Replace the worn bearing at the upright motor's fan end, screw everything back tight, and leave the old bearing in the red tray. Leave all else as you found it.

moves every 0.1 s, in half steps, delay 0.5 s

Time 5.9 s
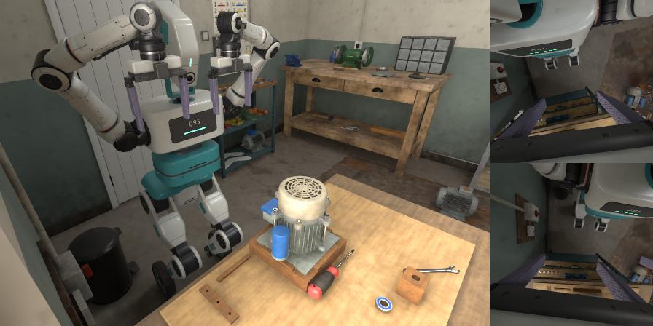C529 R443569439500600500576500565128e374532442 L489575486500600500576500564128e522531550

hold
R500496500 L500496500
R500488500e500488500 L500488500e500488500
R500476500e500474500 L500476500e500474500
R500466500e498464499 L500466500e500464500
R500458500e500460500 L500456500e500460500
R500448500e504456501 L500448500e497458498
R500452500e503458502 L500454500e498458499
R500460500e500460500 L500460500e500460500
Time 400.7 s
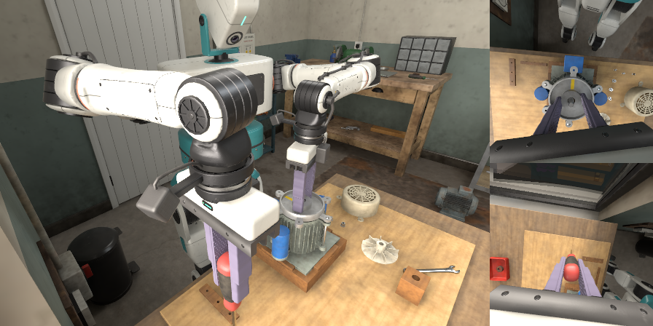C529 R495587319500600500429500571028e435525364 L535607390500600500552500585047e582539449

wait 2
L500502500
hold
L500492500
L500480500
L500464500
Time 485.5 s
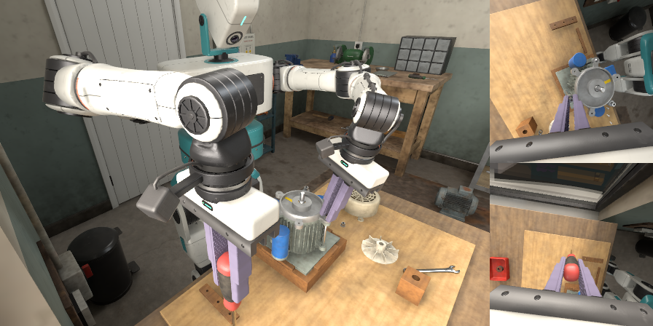C529 R495587319500600500429500571028e435525364 L547605378485598515465481592010e573544441

L500502500484606516500e498502496
L501502498484606516500
L501500498484606516500
L500500500484606516500
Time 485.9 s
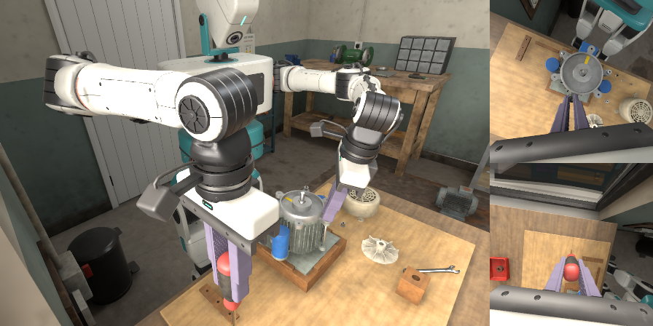C529 R495587319500600500429500570028e435525364 L547605378485598515544493589010e573545441

L500500500484606516500e500502500
L500500500483606517500
L500500500483606517500
L500500500484606516500
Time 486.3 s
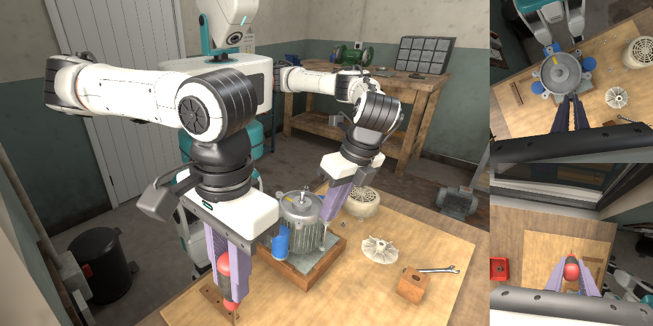C529 R495587319500600500429500571028e435525364 L547605378485598515595510529010e573547441

L498500499484606516500e499500502
L498500499484606516500
L498500499484606516500
L498500499483606517500
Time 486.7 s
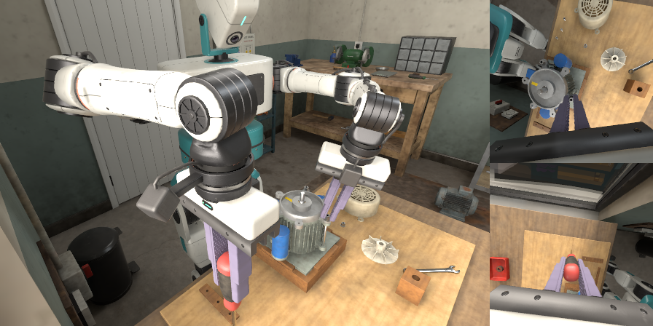C529 R495587319500600500429500571028e435525364 L547605378485598515584521450010e573548441

L500502500483606517500e503502500
L500502500484606516500
L500502500484604516500
L500502500483604517500
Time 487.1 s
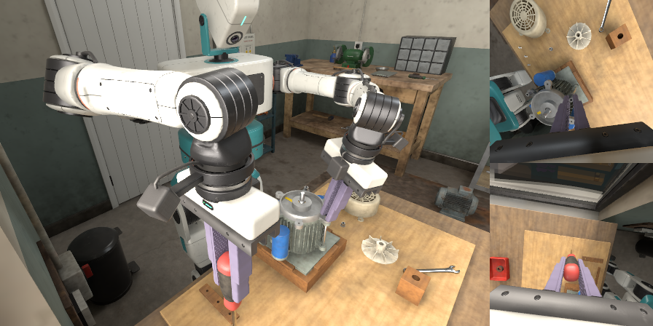C529 R495587319500600500429500570028e435525364 L547605378486598515518518403010e572549440

L500500500483606517500e503500502
L500500500484606516500
L500500500484606516500
L500500500486582512500
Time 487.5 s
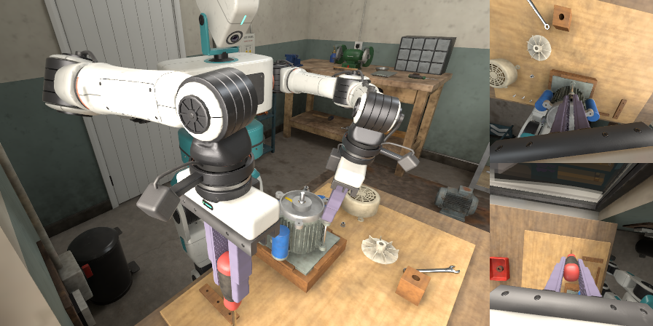C529 R495587319500600500429500571028e435525364 L547605378485598515441504419010e572550440

L500500500494538505500
hold
L500500500500500500500
hold
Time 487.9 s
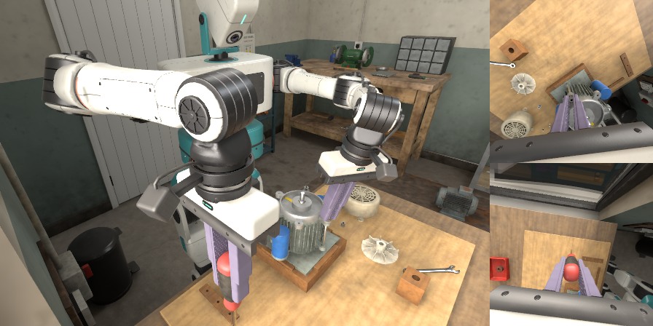C529 R495587319500600500429500571028e435524364 L547605378485598515402487488010e572550440

L500500500499500502508
hold
hold
hold
hold
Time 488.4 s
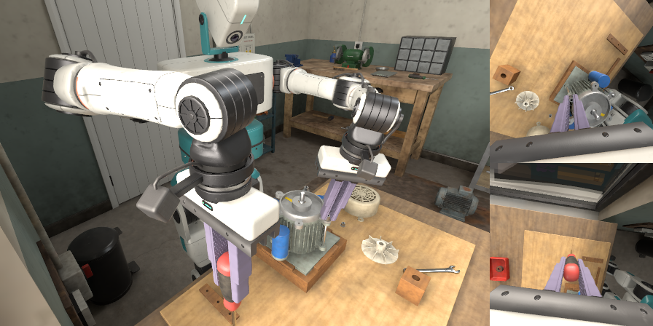C529 R495587319500600500429500571028e435524364 L547605378486598515401485505010e572551440

hold
L500500500505476496500
L500500500511432491500e498494499
L500500500515404486500
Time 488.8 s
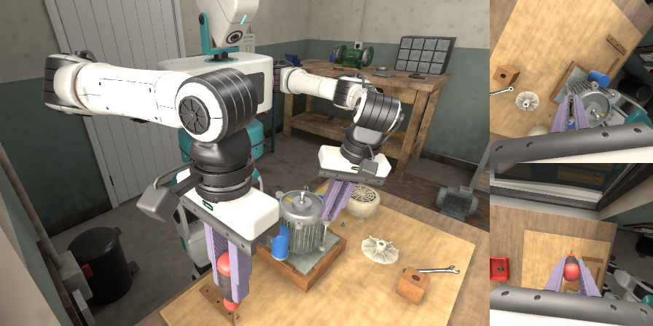C529 R495587319500600500429500571028e435524364 L547605378485598514401484505018e573551441

L500498500516396484500
L500498500516394484500e502490501
L499502502517394483500
L500500500517394483500
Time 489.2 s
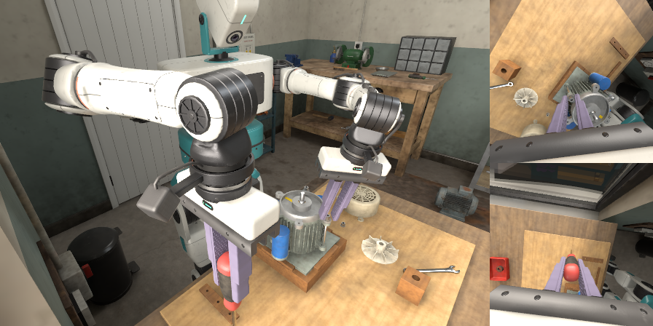C529 R495587319500600500429500571028e435525364 L547606378485598515403488481018e573550441

L500500500516394484500
L500500500516394484500
L500500500516394484500e500494500
L500500500516394484500
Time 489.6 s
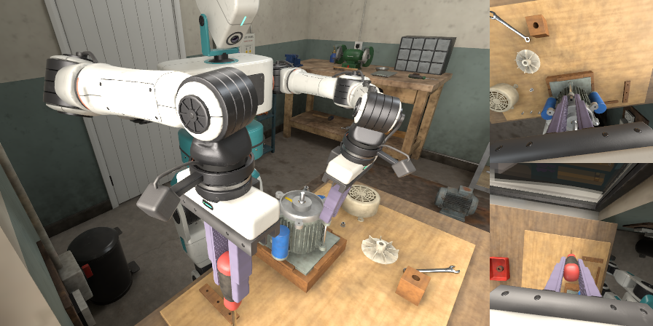C529 R495587319500600500429500570028e435525364 L547605378485598515446504416018e573549441

L502500501516394484500
L500500500516394484500e500490503
L500500500516396484500
L500498500516396484500
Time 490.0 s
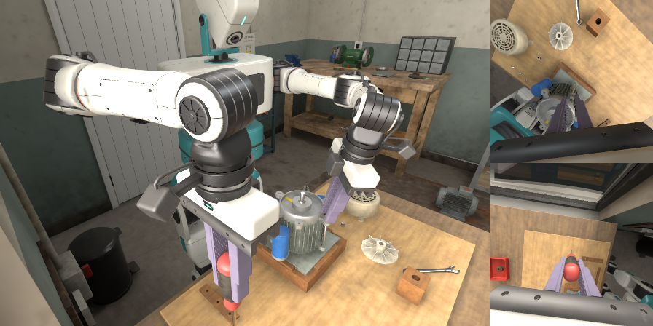C529 R495587319500600500429500570028e435525364 L547605378485598515525518405018e573549441

L499500502518394486500
L500500500516394484500
L500500500516394484500e500492500
L500500500516394484500
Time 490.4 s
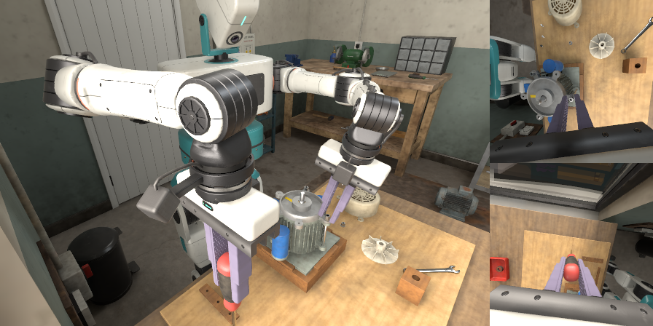C529 R495587319500600500429500571028e435525364 L547605378486598514587519455018e573547441

L500500500516394484500
L500500500516394484500e500490503
L500500500516394484500
L500500500516394484500
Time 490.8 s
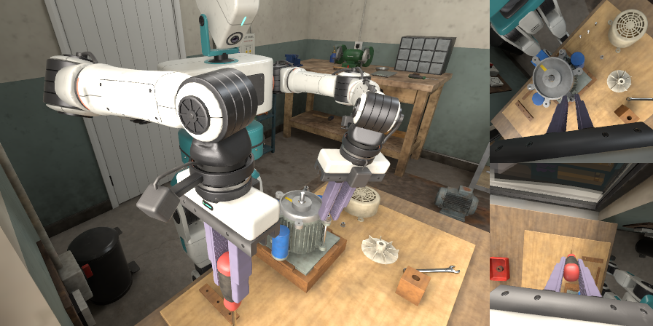C529 R495587319500600500429500571028e435525364 L547605378485598515593509535018e573547441

L500500500516394484500
L500500500516394484500e501486506
L500500500516394484500
L500498500511418488491
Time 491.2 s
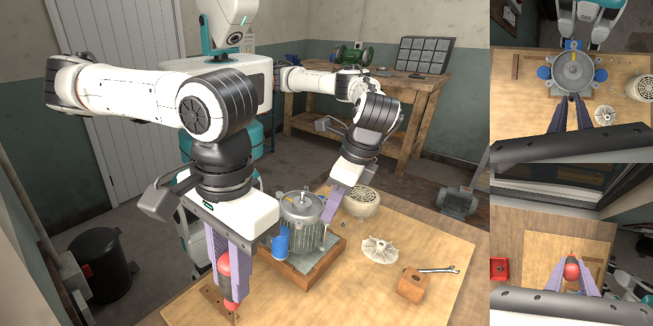C529 R495587319500600500429500570028e435525364 L547605378485598515538492592018e572545441

L500500500506462495500
hold
L500500500500500500500
L500500500
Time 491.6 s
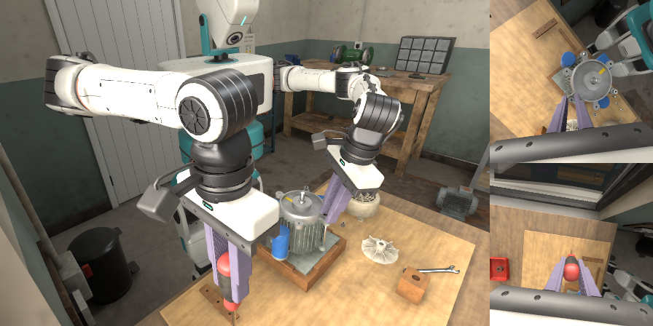C529 R495587319500600500429500571028e435525364 L547605378485598515458480589018e572543441

hold
L500500500495524504500
L500500500490568510500
L502502501485596514500
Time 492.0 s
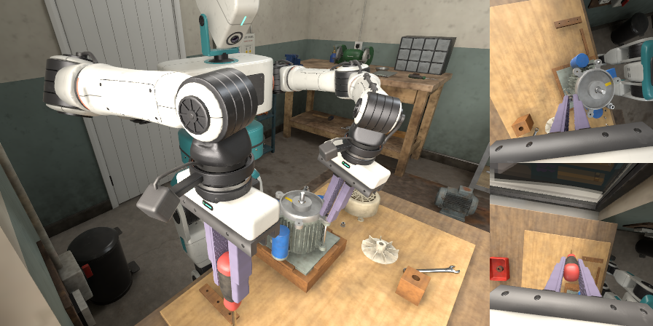C529 R495587319500600500429500571028e435525364 L547605378485598515444479580010e572543441

L500502500484604516500e502504501
L500502500484606516500
L500502500484606516500
L500502500484606516500
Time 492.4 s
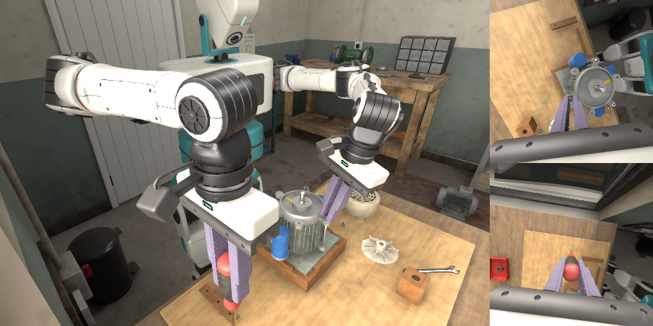C529 R495587319500600500429500571028e435525364 L547605378485598515465481592010e572544441

L500500500484606516500e500502500
L500500500484606516500
L500500500484606516500
L500500500484606516500
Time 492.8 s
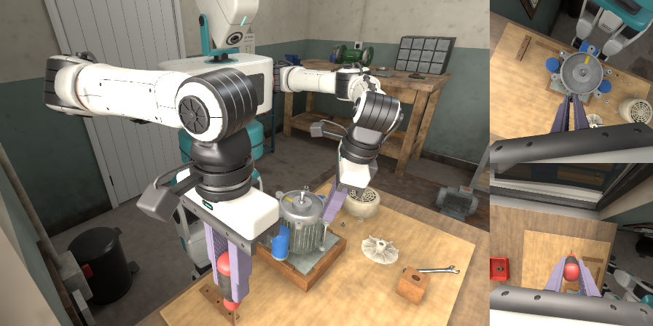C529 R495587319500600500429500570028e435525364 L547605378485598515544493589010e573545441

L500500500484606516500e500504500
L500500500484606516500
L500500500484606516500
L500500500483606517500e501500498
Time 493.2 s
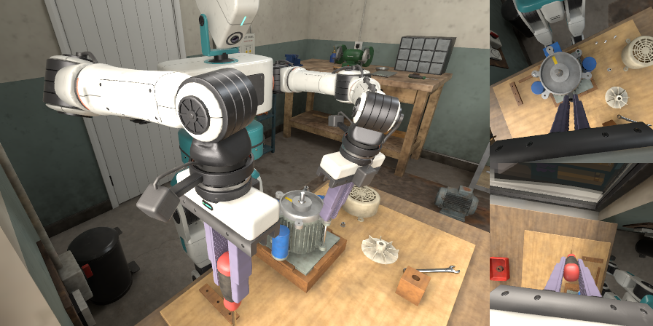C529 R495587319500600500429500571028e435525364 L547605378485598515595510529010e573547441

L498500499483606517500
L498500499484606516500
L500500500484606516500
L500500500484606516500
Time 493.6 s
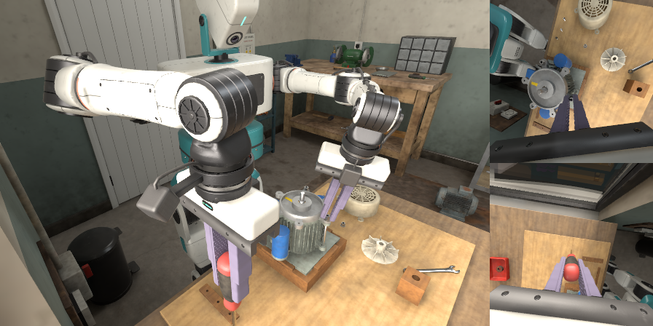C529 R495587319500600500429500571028e435525364 L547605378486598515584520450010e573548441

L500500500484606516500e500500500
L500500500484606516500
L500500500483606517500
L500502500483606517500
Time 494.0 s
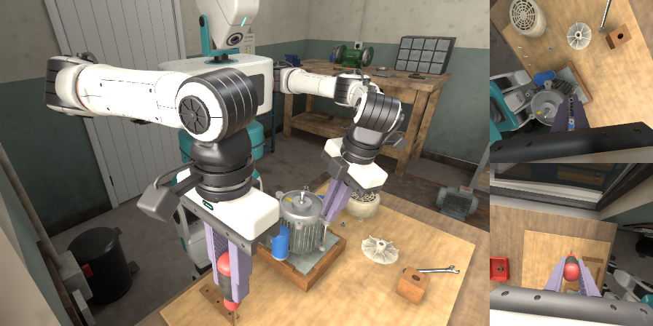C529 R495587319500600500429500571028e435525364 L547605378485598515518517403010e573549441

L500502500484606516500e500500500
L500502500484606516500
L500502500484606516500
L501502498486580512500
